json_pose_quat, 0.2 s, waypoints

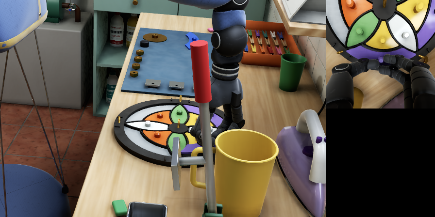R 829 -473 870, -1 0 -100, 62 79 -1, 3, tips 0 -15 159, 15 15 161, -15 5 158. Base. Camera 869 -1579 1522, -14 88 -46, 98 19 7
{"arm": {"position": [0.829, -0.473, 0.870], "rotation": [0.004, -0.326, -0.945, 0.002], "gripper": 0.003, "thumb": [0.000, -0.015, 0.159], "index": [0.015, 0.015, 0.161], "middle": [-0.015, 0.005, 0.158]}, "base": [0.000, 0.000, 0.000]}

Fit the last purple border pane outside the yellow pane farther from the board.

{"arm": {"position": [0.829, -0.473, 0.867], "rotation": [0.001, -0.326, -0.945, 0.003], "gripper": 0.000, "thumb": [0.000, -0.008, 0.155], "index": [0.015, 0.006, 0.157], "middle": [-0.015, 0.005, 0.157]}}
